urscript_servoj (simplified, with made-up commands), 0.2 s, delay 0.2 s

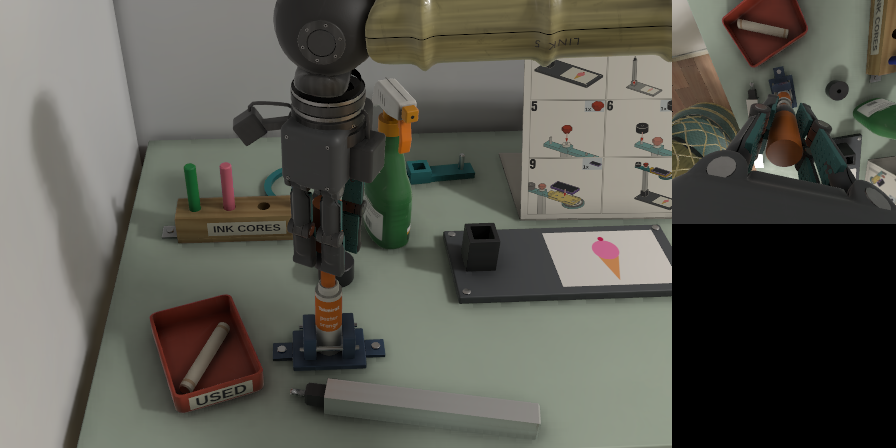R joints 106 15 76 77 107 83 -162, 842 74 155, 1 0 -100, 66 -76 0, 26. Torso joints 426. Camera 277 315 663, 72 -32 -62, -40 -92 0
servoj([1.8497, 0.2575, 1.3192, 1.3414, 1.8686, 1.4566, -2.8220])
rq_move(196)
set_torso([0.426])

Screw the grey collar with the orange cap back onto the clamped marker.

servoj([1.8465, 0.2596, 1.3170, 1.3456, 1.8661, 1.4523, -2.8174])
rq_move(206)
